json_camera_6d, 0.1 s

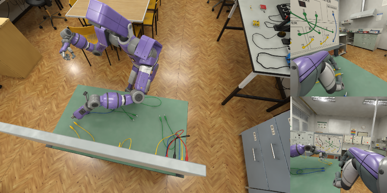R -588 -294 1097, 41 83 37, -37 53 -76, 10, tips 18 29 107, 17 65 108, 6 44 74, -10 40 66. L -496 126 1014, -48 21 85, 59 -64 49, 10, tips 18 -29 106, 17 -65 108, 6 -43 74, -10 -40 66. Base. Camera 1018, -4 -49 -87
{"right": {"position": [-0.588, -0.294, 1.097], "rotation": [0.831, -0.173, -0.528, -0.375, 0.528, -0.762], "gripper": 0.010, "thumb": [0.018, 0.029, 0.107], "index": [0.017, 0.065, 0.108], "middle": [0.006, 0.044, 0.074], "ring": [-0.010, 0.040, 0.066]}, "left": {"position": [-0.496, 0.126, 1.014], "rotation": [-0.646, -0.740, -0.187, 0.592, -0.641, 0.489], "gripper": 0.010, "thumb": [0.018, -0.029, 0.106], "index": [0.017, -0.065, 0.108], "middle": [0.006, -0.043, 0.074], "ring": [-0.010, -0.040, 0.066]}, "base": [0.000, 0.000, 0.000]}

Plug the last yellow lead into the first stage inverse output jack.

{"right": {"position": [-0.588, -0.294, 1.097], "rotation": [0.831, -0.174, -0.528, -0.375, 0.528, -0.762], "gripper": 0.010, "thumb": [0.018, 0.029, 0.107], "index": [0.017, 0.065, 0.108], "middle": [0.006, 0.044, 0.074], "ring": [-0.010, 0.040, 0.066]}, "left": {"position": [-0.505, 0.171, 1.018], "rotation": [-0.647, -0.739, -0.187, 0.588, -0.640, 0.494], "gripper": 0.010, "thumb": [0.017, -0.029, 0.107], "index": [0.018, -0.065, 0.108], "middle": [0.006, -0.043, 0.074], "ring": [-0.010, -0.040, 0.065]}, "base": [0.000, 0.000, 0.000]}
